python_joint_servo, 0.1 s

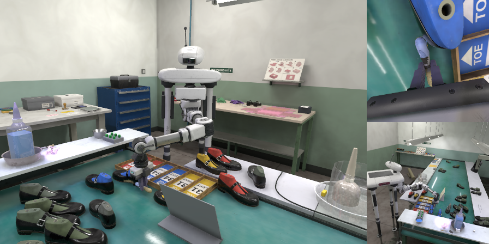R joints -12 91 98 86 86 86 61, 716 -282 728, -6 6 -100, -70 71 8, 14. Torso joints 521. Base. Camera 1774 -181 1326, -97 8 -24, 8 100 2
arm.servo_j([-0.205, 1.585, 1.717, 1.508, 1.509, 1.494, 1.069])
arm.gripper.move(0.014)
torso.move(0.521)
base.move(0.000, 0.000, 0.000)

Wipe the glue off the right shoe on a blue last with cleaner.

arm.servo_j([-0.139, 1.583, 1.719, 1.468, 1.507, 1.503, 1.086])
arm.gripper.move(0.000)
base.move(0.000, 0.000, 0.001)
